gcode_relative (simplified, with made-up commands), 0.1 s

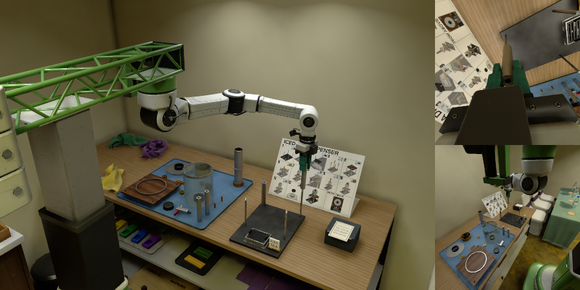R 752 -436 285, 0 0 -100, -96 27 0, 21. Base. Camera -685 -869 1073, 77 47 -42, 51 -86 -2

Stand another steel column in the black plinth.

G91 G1 X1.8 Y0.9 Z-1.4 A0.0 B0.0 C0.0 S0.0
